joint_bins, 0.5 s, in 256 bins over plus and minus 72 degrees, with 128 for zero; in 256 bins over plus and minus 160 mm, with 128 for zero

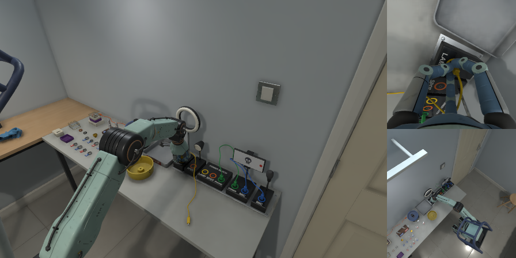R joints -10 39 67 2 51 11, 641 127 57, 21 9 -97, 98 -5 21, 2, tips 0 -3 143, 11 1 144, -12 4 144. Torso joints 177. Base. Camera -34 -437 818, 68 49 -54, 58 -82 -1

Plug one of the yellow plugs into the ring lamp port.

128 127 128 128 129 128 0 128 125 129 132 128 130 125 129 129 128 128 128 128
